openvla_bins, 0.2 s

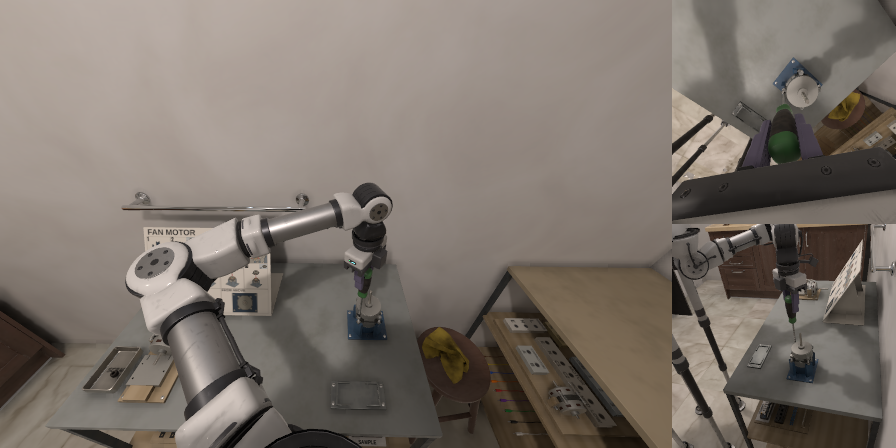R 69 141 569, 0 82 58, 62 -46 64, 29. Base. Camera 707, 0 -81 -58

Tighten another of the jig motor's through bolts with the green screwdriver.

128 128 128 128 202 182 0 128 128 128
